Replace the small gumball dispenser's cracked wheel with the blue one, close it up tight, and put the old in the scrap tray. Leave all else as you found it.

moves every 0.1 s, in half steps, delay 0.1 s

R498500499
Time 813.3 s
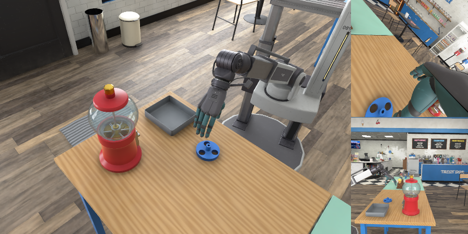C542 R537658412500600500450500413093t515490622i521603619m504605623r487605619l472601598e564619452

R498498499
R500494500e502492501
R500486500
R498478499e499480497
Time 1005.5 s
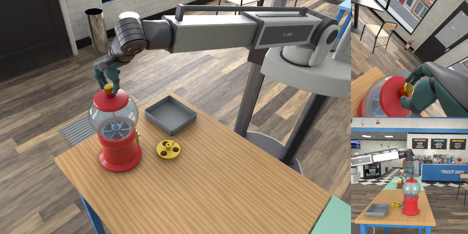C542 R451620413501600500417501556035t515523622i524572623m506573623r491531577l483531567e496573410

R502500501499396502500l500501502
R502498501497396501500l500501502
R500498500497396501500
R499498502497396501500
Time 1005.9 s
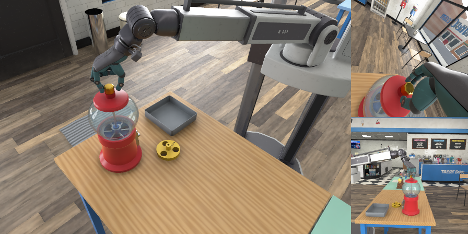C542 R451620413501600501402501480035t515523622i524572623m506573623r491531578l482532570e501574429

R499500502497396501500l500500501
R498500499497396501500
R497498498497396501500
R497498498498404499500t500503500i500498500m500498500
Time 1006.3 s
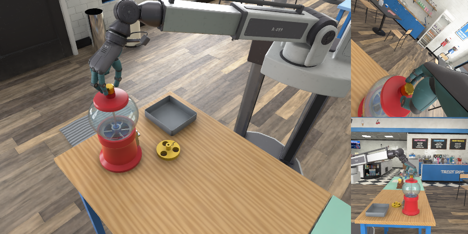C542 R451620413500600501444501417035t515523622i524572623m506573623r491531578l482532570e490574443

R498500496498428499500t500505500i500496500m500495500
R499500494498456499500t500505500i500496500
R501500496t500505500i500496500m500495500
R500500500501496498500t500502499i500499500m500499500
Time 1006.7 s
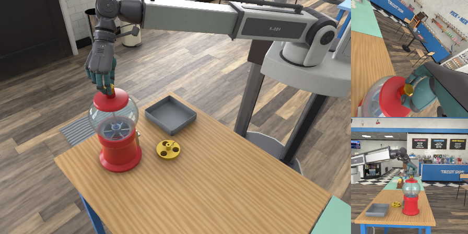C542 R451620413499600500488500401028t515526622i524568623m506568623r491531578l482532570e475573447

Rt501519493i499492498m499492497r500499497l501500499
R501500498500506500500t504534484i498484495m499483492r501499496l502499496
R501500498500520500500t504535482i497482494m499481491
R500500500500540500500t505539479i497481494m499479490r500499496l502499496
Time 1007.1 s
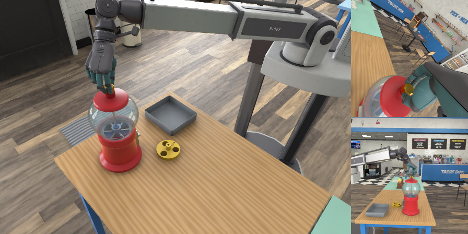C542 R451620413500600500484500401021t516530621i524565622m506566622r492531576l483532567e475573447

R502500501500570500500i497481494r500499496l501499496
R503500499500592500500t504537480r500499496l501499496
R503500499500600500500r500499496l501499496
R501500498502602501500t504535481m501481491r500499496l501500497
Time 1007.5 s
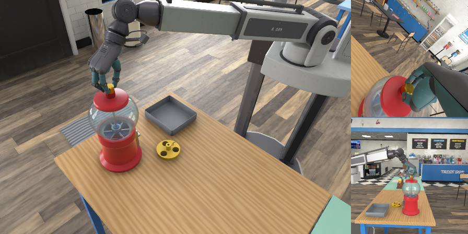C542 R451620413501600500427500432020t516532621i523566622m504567622r492529571l484530562e492574442

R501500498502604501500t503532484i498483495m501482492r500499496l501500497
R501500498502604501500t502527487i499485496m502485494r500499496
R501500498503604499500t500522490i499488497m501487495r500499496l500500498
R501500498501604498500t500518493i499490498m501489496r500500496l500501499
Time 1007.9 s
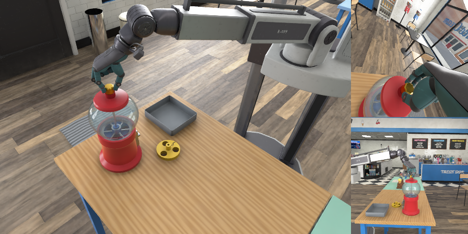C542 R451620413500600499400500493021t516532621i524566623m506568622r492528568l484530559e501574431

R499500497503604499500t499515495i498491498m500490497l500501499
R499500497503604499500m500488496
R498500499503604499500t501522491i498488497m499485494r500501497
R499500502501596498500t501516494i499492498m499489496r500500498
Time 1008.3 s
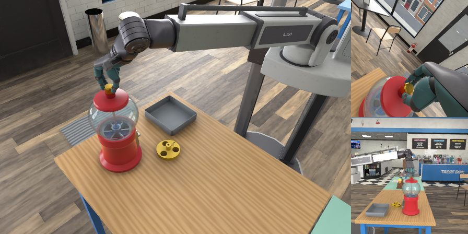C542 R451620413500600499431500573022t515531621i524566623m506568623r492528565l483531557e494573407

R499500502501570498500t500504499i500499500m500498500r500499500
R501500503501538498500t501500500i500501500m500501500r500500501
R501500503501502498500t501500500i500502500m500502500
R502500501501468498500i500502500m500502500
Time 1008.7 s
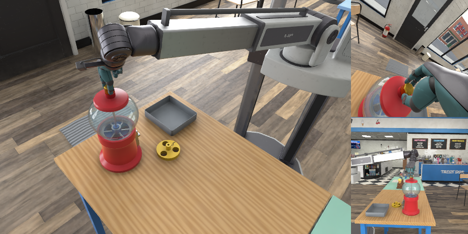C542 R450620413500600500457500590025t515528622i524567623m506569623r492528566l484531557e487573402

R501500498500432500500t499500499
R501500498500408500500t499498499i500504500m500504500
R503498499499398502500t498497499i500504500
R503498499499396502500t499497500m500502500
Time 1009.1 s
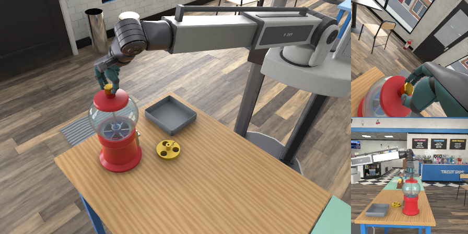C542 R451620413501600500413501549031t515526621i524571623m506573623r492529566l484531557e498574414

R502500501499398502500t500496500r500500503l499500502
R500500500499398502500t500497501i499500500m500499500r499501506l499500508
R498498499497398501500l499500506
R498496499497398501500r499502508l500501509
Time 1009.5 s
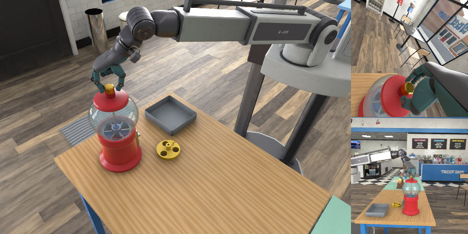C542 R451620413501600501403502476035t515522622i524572623m506572623r492529571l482531563e499574432

R499496502496398502500l500501506
R497498501496398502500r500501503l500501506
R497498498499398502500r500501502l500501502
R495498497499406502500t500503500m500498500l500501503
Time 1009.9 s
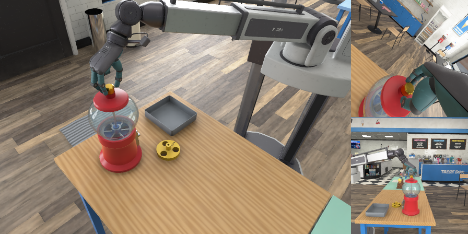C542 R451620413500600501447501415035t515522622i524572623m506572623r491531577l482532569e487574445

R496498495497430501500t500505500i500497500m500496500
R498498496498456499500m500496500
R501500498498480499500t500505500i500497500m500496500
Rt500499500i500497500m500496500
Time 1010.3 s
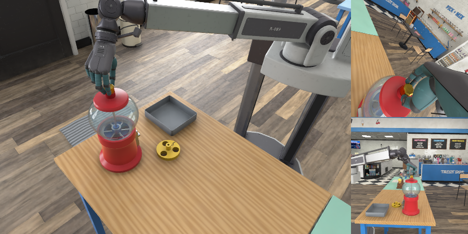C542 R451620413500600501480500402028t515526622i524570623m506568623r491532579l482532570e477573446

Rt500499500i500497500
R500500500500506500500i500497500m500501500
R500500500500520500500t501514496i499496499m500494498r500499498l500500499
R502500501500538500500t503529489i499489497m499486494r500499496l501499497
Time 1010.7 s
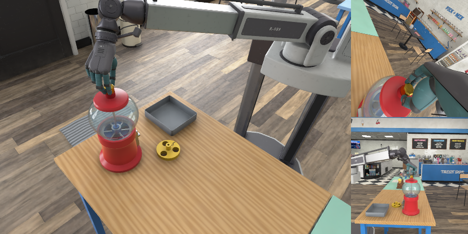C542 R451620413500600500474500403025t515527622i524567623m506568623r491531579l482532570e478574447

R503500499500568500500t505539480i498481494m499478490l501499496
R503498499500590500500t506541477i497478493m499475488r500499496l502499496
R503498499500598500500t507543473i496476491m499473486r500499496l502500496
R501498498502600501500t507543472i496475491m500472485r500499496l501500496
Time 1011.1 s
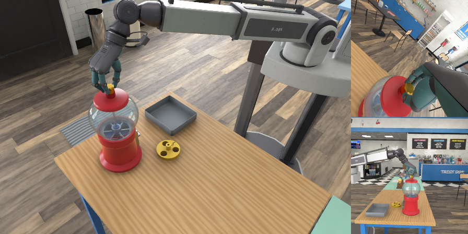C542 R451620413501600499423500436020t515532621i523566622m503567623r491530574l483531565e493574442

R501498498502602501500t506541474i497476491m502474487r500499496l501499496
R501500498502602501500t504534481i498481494m501478490r500499496l500499496
R501500498503600499500t502527487i498486496m501482492r500499496l500500496
R501500498503600499500t501519492i499490497m501486494r500499496l500500497
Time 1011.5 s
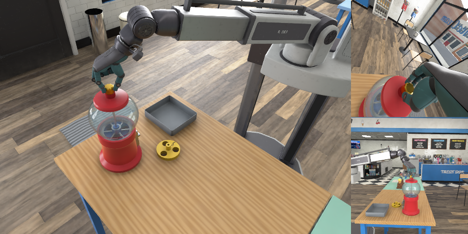C542 R451620413500600499400500497020t516532621i524566622m505567623r492529570l484530560e501574430

R499500497501602498500t499510497i498495499m500490497r500499496l500500497
R498500499501602498500t499505498i498497499m500492497r500500496l500501498
R498500499503602499500t499505498i499496499r500500496
R500500500503592499500t500505498i500497499m500494498r500500498
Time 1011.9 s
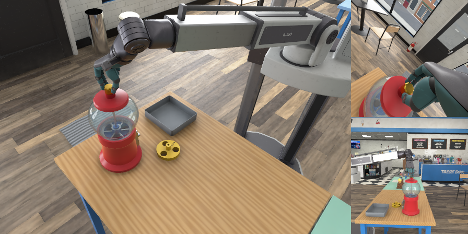C542 R451620413500600499425501567023t515530621i523567622m506568623r492528566l483531556e497574411

R499498502501568498500t500502500i500499500m500499500r500500501l500499501
R499498502501542498500t500501500i500501500m500501500r500500502l500499501
R500498500501518498500t500501500m500502500
R500500500t501501499i500502500
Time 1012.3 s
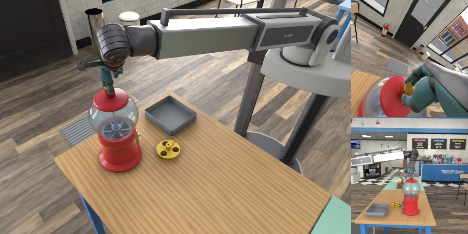C542 R451620413500600500462500592026t515528622i524568622m507569623r492528567l483530557e487573401

R500500500500500500500m499502500
Rt501498499i500504500m499504500
Rt500494500i500505500r500500503l500501504
R498500499500496500500t500493501m500501500l500500505
R498500499500482500500t500496501r500503506l500501509
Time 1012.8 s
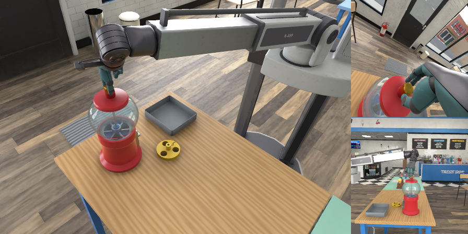C542 R451620413500600500462500592034t515524621i524573622m506573623r492528568l483531559e486573401

R501500498500460500500t500499501r500502506l500500505
R504500498500430500500t500501500i500499501
R504498498500406500500r499501503l500500502
R503498499499396502500r499501503l499502506
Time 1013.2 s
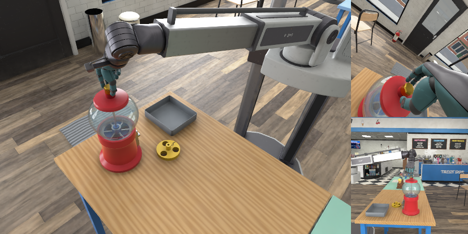C542 R451620413501600500436500577037t515522622i524574623m506572623r492530575l483531565e493574406

R503500499499396502500
R502500501499396502500l500501502
R500500500499396502500l500500502
R500500500497396501500
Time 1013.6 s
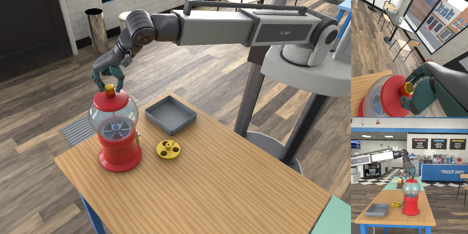C542 R451620413501600501400501509035t515522622i524573623m506572623r491531578l482532570e501574424

R500498500497396501500
R497498501497396501500
R497500501497396501500
R498500499498396499500
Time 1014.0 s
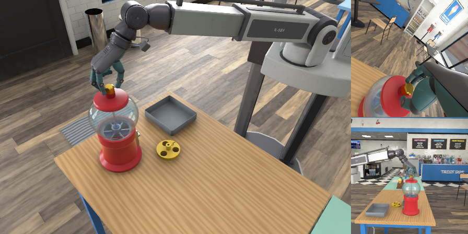C542 R451620413500600501423501436035t515522622i524573623m506572623r491531578l481532570e494574441

R498498496498404499500t500502500i500494500m500497500
R496498495498428499500t500505500i500492500m500495500
R498500496498456499500m500495500
R501502498499480497500t499504500m500495500
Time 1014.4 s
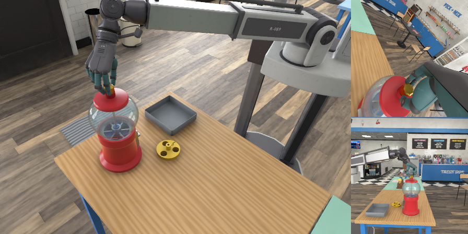C542 R450620413499600501479500402030t516524622i524568623m506570623r491531578l481532570e477573447

Rt500503499i499495499m500498499
R501500498t502520493i498486497m500491496r500499497l501500498
R500500500500506500500t504533485i497479494m500484492r501499496l502499496
R502500501500520500500t504533485i497479494m499484493
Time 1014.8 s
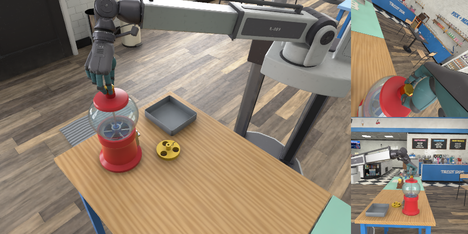C542 R451620413500600500488500401023t516527622i524565623m506566622r491531578l482532570e474573447

R502498501500540500500t504533484i496479493m499483493r500499496l502500496
R502498501500570500500t504532485r500499496l502500496
R502500501500592500500t504530487i497481494m500484494r500499496
R502500501502602501500t504526489i498483495m500486494r500499496l501499496
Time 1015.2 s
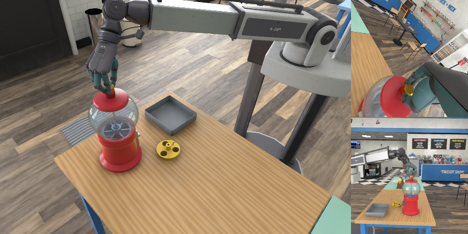C542 R451620413501600500458500409020t515530621i523564623m506566622r492530573l483531564e483574446

R502500501502606501500t503519493i498486496m500489496r500499496l500499496
R503500499502604501500t503513496i497490497m499491497r500499496
R503500499502604501500t502508498i497491498m499493498r500499496l500500498
R503500499502606501500t502506498i498492498m499494498r500499496l500501498
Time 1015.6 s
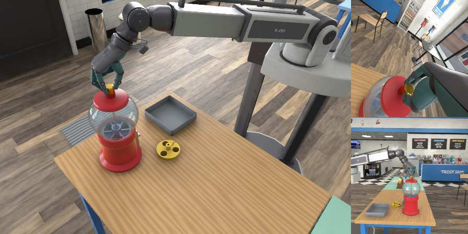C542 R451620413501600500404501473021t515530621i525565623m506568623r492529569l483530559e500574431

R504500498502606501500t502509498i498489498m500491497r500500496
R502500497503604499500t502515495i497485497m500487496
R501500498503604499500t503524490i496480494m499483493
R501500498503606499500t502522491i497482495m499484494r500501498
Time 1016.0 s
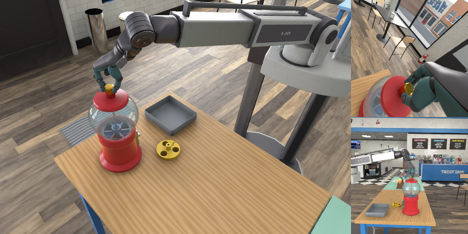C542 R451620413500600499408501540021t516530621i525565623m507567623r492528566l483531557e500574417

R501500498503598499500t501515495i498489497m500490496
R500500500501572498500t500503499i500498500m501499500r499500500
R502500501501538498500t500499500i500501500m500501500r500499501
R503500499501500498500i500501500m500501500
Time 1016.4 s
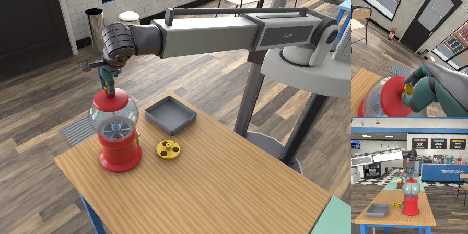C542 R450620413500600499454501589022t516529621i525564623m507567623r492529565l483531557e488573402

R501500498500462500500i499501500m500501500
R502500497500422500500t500499500i499501500m500501500
R504498498500394500500t499497500i500503500m500504500
R504498501499382502500t499494500i500507499m500506500r500500503l500499504
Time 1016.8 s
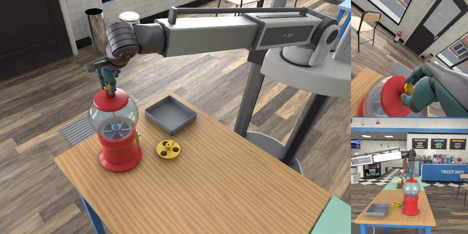C542 R451620413501600500433501575026t517527622i524568624m507569623r492528566l483531557e493574406

R503498499499380502500t499495500i499506498l500499506
R502498501499382502500t499498500i499503499m500501500r499502507l499501507
R501498503499382502500l500501505
R499498502496380502500i500499501m500498500r499501504
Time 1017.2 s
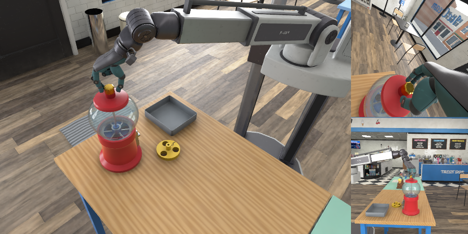C542 R452620413502600501401502485037t516523622i524574622m507574623r492529572l482531563e500574432

R497498501496380502500r500501503l500501502
R496498499497382501500i500499500r500501503l500501502
R494498498497392501500t500502501i500497500m500497500r500502503l500501506
R495498497497418501500t500504501i500494500m500494500l500501505
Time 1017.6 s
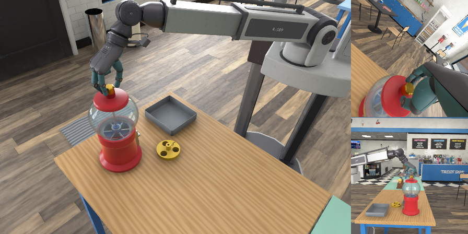C542 R451620413500600501440501420035t515523622i524573623m507573623r492530576l482532566e488574444

R498498496497448501500t500504500m500494500
R499500497498478499500t500505500i500495500m500495500
R500500500t500511497i499494499m500495498r500499499l501500500
Rt503531486i498484495m499485493r500499496l501499497
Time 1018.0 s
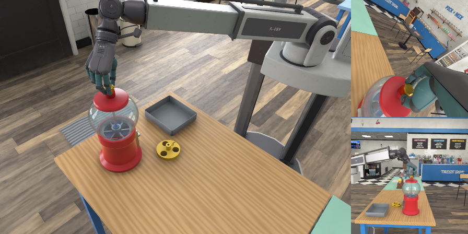C542 R451620413500600500478500402025t516527622i524566623m507567623r491532578l482532570e477574447

R500500500500506500500t506543475i497476492m498476488l501499496
R500500500500520500500t504537480i497480493m499479490r500499496l501499496
R500498500500542500500t502529487i497483495m502483493r500499496l502499496
R504498498500574500500t501525489i497485496m505488495r500499496l501500496
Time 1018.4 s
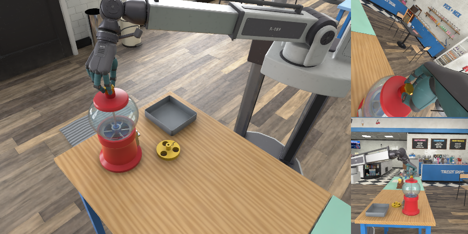C542 R451620414500600500472500404018t516531621i525565623m501563622r492531575l483531566e479574447

R507500497501598498500t501523490i497485496m502487495r500499496l501499496
R507500497502608501500t503518493i497488497m501489496r500499496l501499496
R505500496502608501500t504513496i497490498m501491497r500499496l500500497
R503500495502610501500t504508498i497493499m501493498r500499496l500500498
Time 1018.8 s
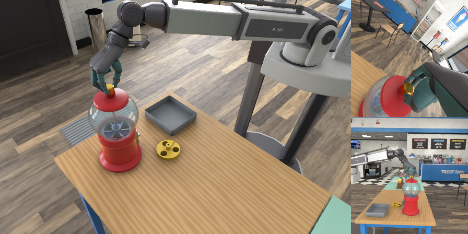C542 R451620414500600500413500451021t513531621i525566623m505567623r492529570l484530560e498574436

R503500495500610500500t503505499i497494499m501494498r500499496l500501498
R503500492502610501500t502504499m501495499r500500496
R502500494503608499500m501494498
R499500494503610499500t502508498i498490498m501491497r500500497
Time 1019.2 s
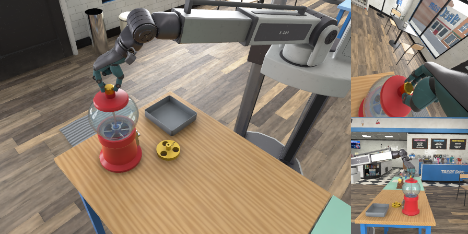C542 R451620413500600499405500530023t515530622i525567623m506568623r492529566l483531557e500574417

R498500496503602499500t501506498i498493498m500494498r500500498
R497500498502576501500t500502500i500499500m500499500r500500501
R498500499502546501500t500500499i500502500m500502500r500500501
R500500500501522498500t501500499m500502500
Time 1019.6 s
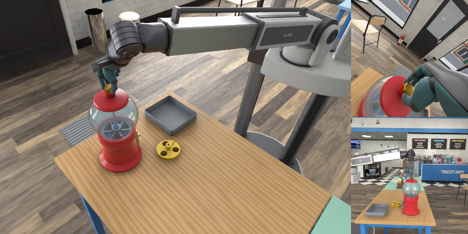C542 R451620413499600500442500581024t514528622i525567623m506567623r492529566l483531557e491574404

Rt501500500i500501500m500502500
Rt501500500i500501500m500502500
Rt501497500i500504500m500504500
Rt501494500i499505500m500504500r500500503l500500505
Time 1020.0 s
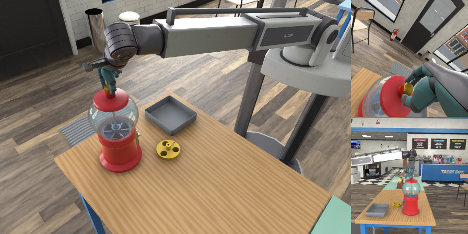C542 R451620413500600500447500585028t514527622i525569623m506570623r492529567l483531557e490574403

Ri499503500m500502500r499502505l499500505
Rt500497501r499501506l499501509
R499500497500488500500r499502506l499501507
R501500498500470500500i500499500r500501504
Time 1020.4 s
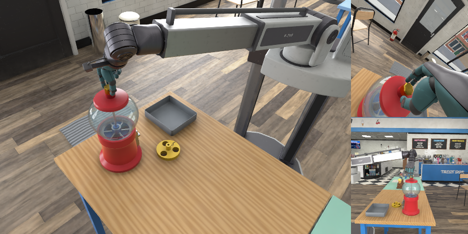C542 R451620413500600500447500585036t515522622i524573623m506573623r491530572l483531563e490574404

R502500501500444500500t500501500r500501503
R503500499500416500500r500501502l500501502
R504500498499402502500l500501502
R503498499499398502500l500501503
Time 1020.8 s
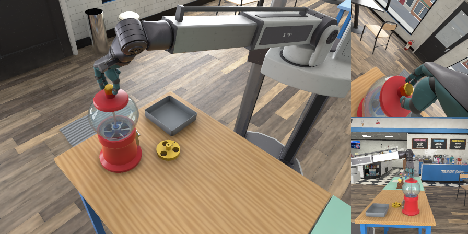C542 R451620413501600500412501548035t515523622i524572623m506573623r491531577l482532568e500574416

R500498500499398502500l500500502
R500500500497398501500
R500500500497400501500
R499498502497400501500
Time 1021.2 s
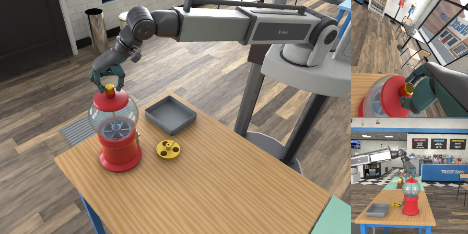C542 R451620413501600501404501473035t515523622i524572623m506573623r491532578l482532570e499574435

R498498499498398499500
R497500498498398499500t500502500i500496500m500498500
R498500496497420501500t500505500i500493500m500495500
R498500496497448501500t500506500i500492500m500494500
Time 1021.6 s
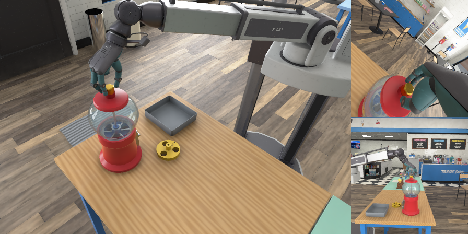C542 R451620413500600501441501420034t515523622i524572623m506573623r491532578l482532570e488574444

R499500497498472499500t500505500m500494500
R500500500t500507498i499494499m500497499
Rt503530487i497482495m500487494r500499497l501500498
R501500498500502500500t506543476i496474491m499479489r500499496l502499496
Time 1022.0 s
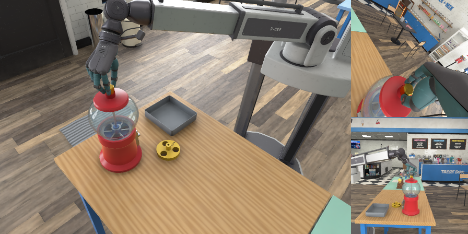C542 R451620413500600500463500407024t515527622i524566623m506567623r491532578l482532570e482574446

R501500498500514500500t504536482i497477493m499482492r500499496
R502498501500530500500t504530486i497481494m500486494r500499496l502500496
R503500499501558498500t504527488i497482495m501488495r500499496l501500496
R503500499501588498500t504525489i497484495m501489495r500499496l501499496
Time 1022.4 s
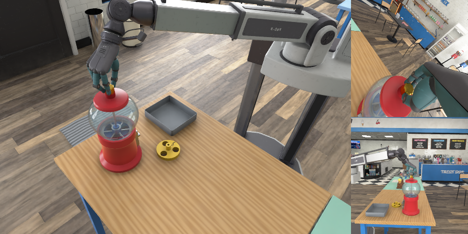C542 R451620413500600500453500412021t514530622i525565623m505566622r491531574l483531565e485574446

R504500498502602501500t504522491i498485496m500490496r500499496l501499496
R504500498502604501500t504521491r500499496l501500496
R504500498500604500500i497484496m500488496r500499496
R501500498502604501500t504523490i496482495m500484494r500499496l500500498
